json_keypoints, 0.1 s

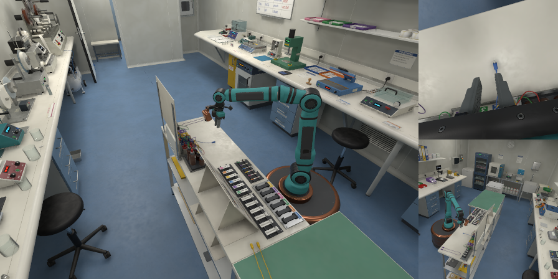R 593 -355 137, 8 1 -100, -6 100 1, 24. Camera 1104 882 981, -28 -76 -59, -94 35 -1
{"arm": {"points": [583.2, -356.1, 256.5, 594.5, -376.9, 136.8, 591.7, -332.8, 137.0]}}

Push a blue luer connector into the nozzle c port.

{"arm": {"points": [646.4, -337.7, 204.9, 625.0, -361.3, 87.2, 622.6, -317.2, 87.0]}}
